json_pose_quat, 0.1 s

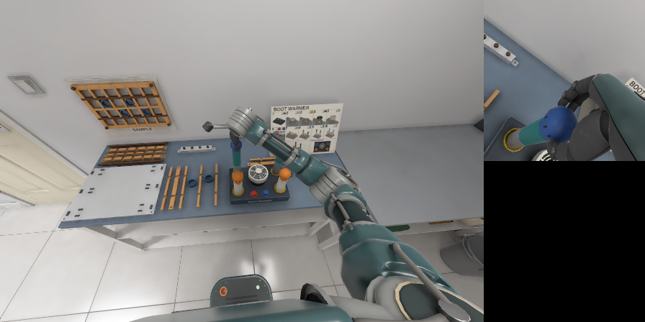R 612 -28 295, 0 0 -100, 100 -1 0, 47, tips 14 15 124, 23 77 125, 6 77 124, -10 43 56, -22 42 51. Base. Camera 130 -10 786, 62 -6 -78, -9 -100 0
{"arm": {"position": [0.612, -0.028, 0.295], "rotation": [0.001, 0.709, 0.705, 0.000], "gripper": 0.047, "thumb": [0.014, 0.015, 0.124], "index": [0.023, 0.077, 0.125], "middle": [0.006, 0.077, 0.124], "ring": [-0.010, 0.043, 0.056], "little": [-0.022, 0.042, 0.051]}, "base": [0.000, 0.000, 0.000]}

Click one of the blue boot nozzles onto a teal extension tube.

{"arm": {"position": [0.612, -0.029, 0.316], "gripper": 0.060, "thumb": [0.014, 0.008, 0.124], "index": [0.023, 0.086, 0.125], "middle": [0.006, 0.086, 0.125], "ring": [-0.010, 0.042, 0.057], "little": [-0.022, 0.041, 0.053]}}
